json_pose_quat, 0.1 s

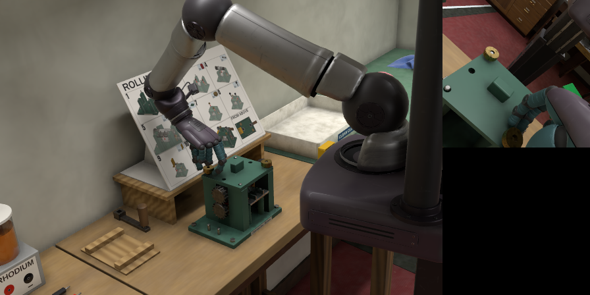R 502 -110 159, 0 0 -100, -100 2 0, 34, tips 15 22 124, 24 71 125, 6 72 125, -10 41 65, -22 40 58. Camera -195 950 798, 48 -77 -42, -86 -50 -6
{"arm": {"position": [0.502, -0.110, 0.159], "rotation": [0.003, -0.700, 0.715, 0.001], "gripper": 0.034, "thumb": [0.015, 0.022, 0.124], "index": [0.024, 0.071, 0.125], "middle": [0.006, 0.072, 0.125], "ring": [-0.010, 0.041, 0.065], "little": [-0.022, 0.040, 0.058]}}

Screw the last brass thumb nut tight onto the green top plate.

{"arm": {"position": [0.502, -0.108, 0.159], "rotation": [0.000, -0.881, 0.473, -0.002], "index": [0.023, 0.072, 0.125], "middle": [0.006, 0.071, 0.125], "ring": [-0.010, 0.040, 0.066]}}
